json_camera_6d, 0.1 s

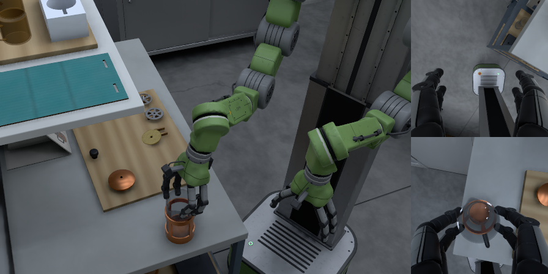R -64 165 1159, -30 80 52, -57 -59 57, 56, tips 18 -37 146, 18 35 146, -18 35 146, -18 -38 146. L 239 196 1132, -7 72 69, -75 -49 44, 126, tips 18 74 147, 18 -74 147, -18 -74 147, -18 74 147. Base. Camera 1901, 4 -72 -69
{"right": {"position": [-0.064, 0.165, 1.159], "rotation": [-0.765, 0.126, -0.632, -0.571, -0.587, 0.574], "gripper": 0.056, "thumb": [0.018, -0.037, 0.146], "index": [0.018, 0.035, 0.146], "middle": [-0.018, 0.035, 0.146], "ring": [-0.018, -0.038, 0.146]}, "left": {"position": [0.239, 0.196, 1.132], "rotation": [-0.659, 0.490, -0.570, -0.749, -0.494, 0.442], "gripper": 0.126, "thumb": [0.018, 0.074, 0.147], "index": [0.018, -0.074, 0.147], "middle": [-0.018, -0.074, 0.147], "ring": [-0.018, 0.074, 0.147]}, "base": [0.000, 0.000, 0.000]}

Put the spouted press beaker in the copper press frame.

{"right": {"position": [-0.064, 0.167, 1.160], "rotation": [-0.763, 0.127, -0.634, -0.571, -0.593, 0.568], "gripper": 0.041, "thumb": [0.017, -0.010, 0.138], "index": [0.022, -0.005, 0.131], "middle": [-0.014, -0.005, 0.131], "ring": [-0.014, 0.004, 0.132]}, "left": {"position": [0.240, 0.196, 1.132], "rotation": [-0.659, 0.489, -0.571, -0.749, -0.494, 0.442], "gripper": 0.126, "thumb": [0.018, 0.074, 0.147], "index": [0.018, -0.074, 0.147], "middle": [-0.018, -0.074, 0.147], "ring": [-0.018, 0.074, 0.147]}, "base": [0.000, 0.000, 0.000]}
